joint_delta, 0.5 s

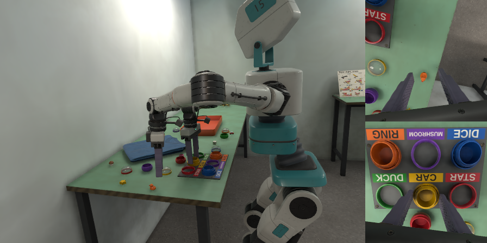R joints 80 3 -88 88 -99 91 -85, 402 60 32, 0 0 -100, 18 98 0, 61. L joints 116 55 -123 103 -82 74 -117, 473 311 89, 7 2 -100, -34 94 0, 59. Torso joints 317. Base. Camera 104 1090 485, 30 -92 -24, -95 -29 -9

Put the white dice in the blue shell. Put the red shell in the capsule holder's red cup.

R502502502501502501499498 L502464494497517493515515 B500500500
